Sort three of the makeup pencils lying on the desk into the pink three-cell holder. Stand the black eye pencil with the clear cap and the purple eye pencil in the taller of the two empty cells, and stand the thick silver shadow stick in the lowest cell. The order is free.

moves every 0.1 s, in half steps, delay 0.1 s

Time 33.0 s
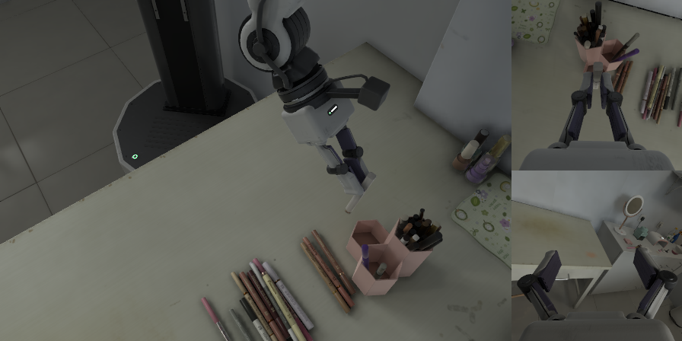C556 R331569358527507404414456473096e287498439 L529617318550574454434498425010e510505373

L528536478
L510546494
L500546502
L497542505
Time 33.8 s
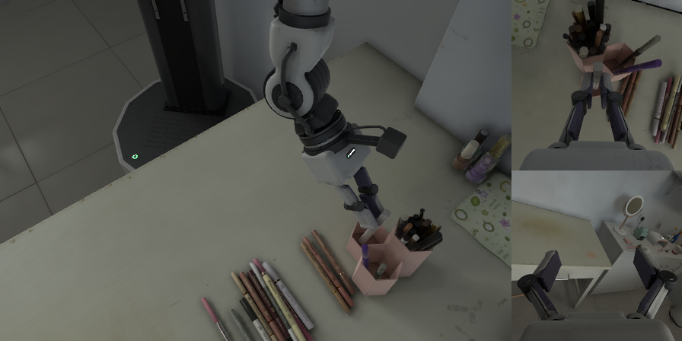C556 R331569358527507404414456473096e287498439 L533631314550573454434498425010e508518369

L500506502
L500502502500500502510
hold
L501498504500500500500
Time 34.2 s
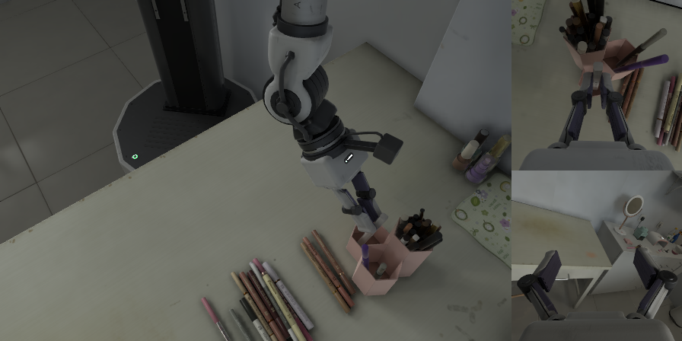C556 R331569358527507404414456473096e287498439 L533632314550574454434498425018e508519369

hold
hold
hold
L489476512
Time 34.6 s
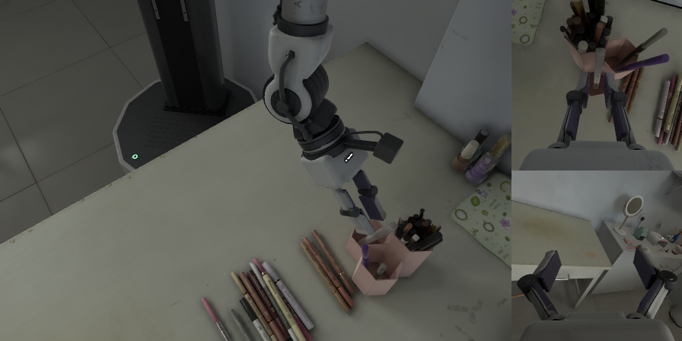C556 R331569358527507404414456473096e287498439 L533632314550574454434498425020e508519369

L479450522500500500540
L469422530500500500540
L465408535500500500540
L465402535500500500540
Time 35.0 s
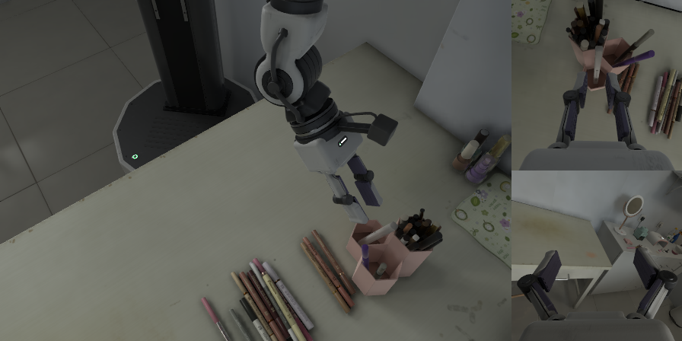C556 R331569358527507404414456473096e287498439 L528622318550574454434498425047e507506372

L468404532500500500537
L476416525
L483432519
L491460512
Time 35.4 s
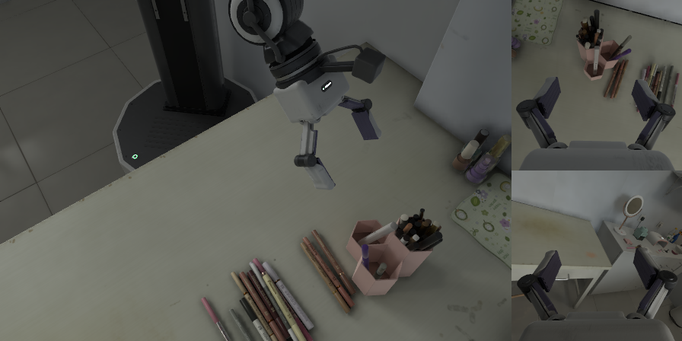C556 R331569358527507404414456473096e287498439 L522605324549573453433498426096e507491379

hold
hold
hold
hold
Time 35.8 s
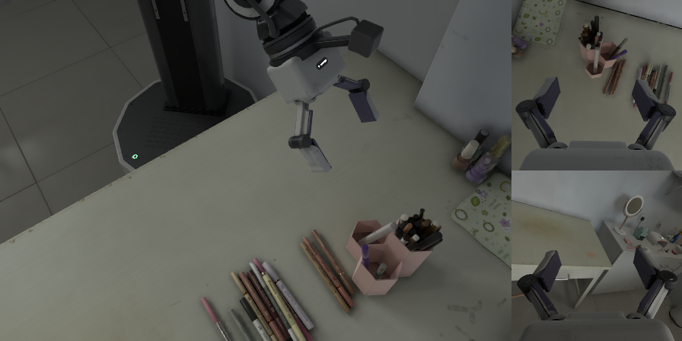C556 R331569358527507404414456473096e287498439 L521602325550574454433498425096e506490379

L502498502
hold
hold
hold
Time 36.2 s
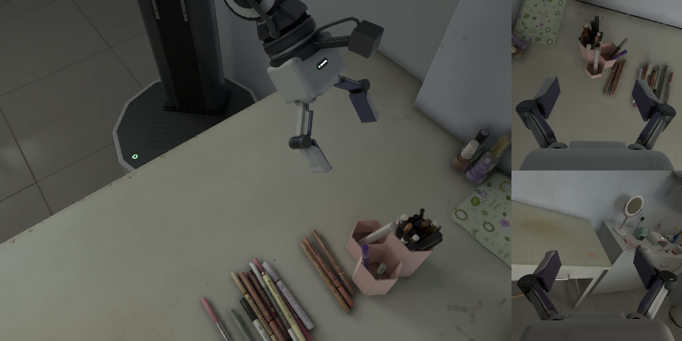C556 R331569358527507404414456473096e287498439 L522602325550573454433498425096e506490380

hold
hold
hold
hold
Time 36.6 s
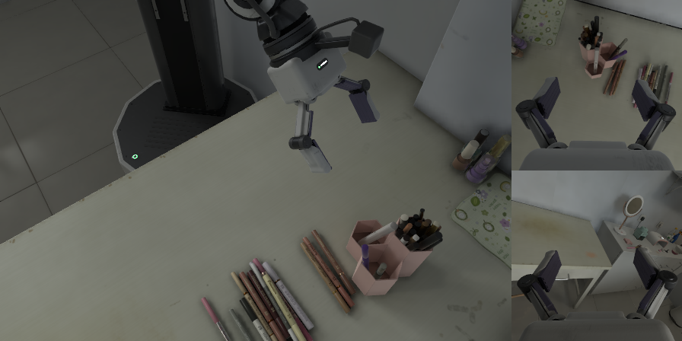C556 R331569358527507404414456473096e287498439 L522602324550573454433498425096e506490380

hold
hold
hold
hold
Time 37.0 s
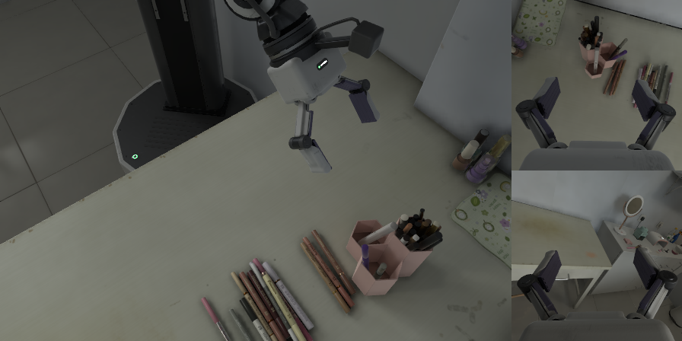C556 R331569358527507404414456473096e287498439 L522602324550573454433498425096e506490380

done
